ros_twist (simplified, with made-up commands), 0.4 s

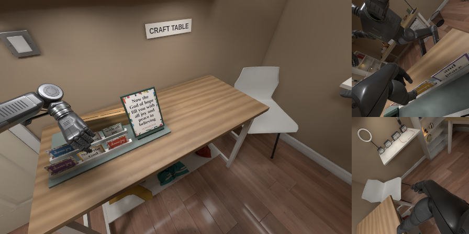R 428 -315 352, 84 25 -47, 4 -91 -42, 96, tips 15 -12 123, 21 106 124, 4 106 125, -13 107 122, -28 104 102. L 357 430 92, 9 -25 -96, 66 74 -13, 11, tips 15 -29 125, 15 -66 125, 6 -44 75, -10 -40 66, -21 -39 59. Base. Camera 119 20 536, 72 17 -67, 22 -98 -2

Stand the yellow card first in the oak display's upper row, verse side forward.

right_twist: {linear: {x: 0.000, y: 0.000, z: 0.000}, angular: {x: 0.00, y: 0.00, z: 0.00}}
right_gripper: {position: 0.096}
right_thumb: {thumb_x: 0.000, thumb_y: 0.000, thumb_z: 0.000}
right_index: {index_x: 0.000, index_y: 0.000, index_z: 0.000}
right_middle: {middle_x: 0.000, middle_y: 0.000, middle_z: 0.000}
right_ring: {ring_x: 0.000, ring_y: 0.000, ring_z: 0.000}
right_little: {little_x: 0.000, little_y: 0.000, little_z: 0.000}
left_twist: {linear: {x: -0.001, y: 0.001, z: -0.033}, angular: {x: 0.00, y: 0.00, z: 0.00}}
left_gripper: {position: 0.001}
left_thumb: {thumb_x: 0.000, thumb_y: -0.014, thumb_z: 0.000}
left_index: {index_x: 0.003, index_y: 0.016, index_z: 0.000}
left_middle: {middle_x: 0.000, middle_y: 0.000, middle_z: 0.000}
left_ring: {ring_x: 0.000, ring_y: 0.000, ring_z: 0.000}
left_little: {little_x: 0.000, little_y: 0.000, little_z: 0.000}
cmd_vel: {linear: {x: 0.000, y: 0.000}, angular: {z: 0.000}}
